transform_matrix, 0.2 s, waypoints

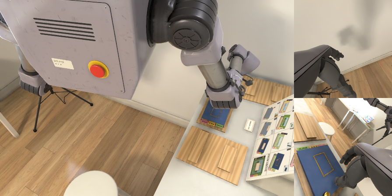R 402 -347 813, 0 1 -100, -31 95 1, 44, tips 15 15 124, 23 72 125, 5 78 125, -11 40 66, -27 38 59. L 487 386 893, 0 0 -100, -100 0 0, 96, tips 15 12 123, 26 -105 124, 5 -106 125, -16 -106 122, -40 -102 103. Base. Camera -405 -270 1619, 65 23 -73, 29 -96 -5
right matrix: -0.951 -0.310 0.002 0.402 -0.310 0.951 0.006 -0.347 -0.004 0.005 -1.000 0.813; gripper: 0.044; thumb: 0.015 0.015 0.124; index: 0.023 0.072 0.125; middle: 0.005 0.078 0.125; ring: -0.011 0.040 0.066; little: -0.027 0.038 0.059
left matrix: 0.001 -1.000 0.003 0.487 -1.000 -0.001 0.000 0.386 0.000 -0.003 -1.000 0.893; gripper: 0.096; thumb: 0.015 0.012 0.123; index: 0.026 -0.105 0.124; middle: 0.005 -0.106 0.125; ring: -0.016 -0.106 0.122; little: -0.040 -0.102 0.103
base: 0.000 0.000 0.000

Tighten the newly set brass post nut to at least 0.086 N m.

right matrix: -0.910 -0.415 0.003 0.411 -0.415 0.910 -0.002 -0.344 -0.002 -0.004 -1.000 0.813; gripper: 0.030; thumb: 0.015 0.025 0.124; index: 0.023 0.067 0.125; middle: 0.005 0.068 0.125
left matrix: 0.001 -1.000 0.002 0.487 -1.000 -0.001 -0.002 0.386 0.002 -0.002 -1.000 0.893
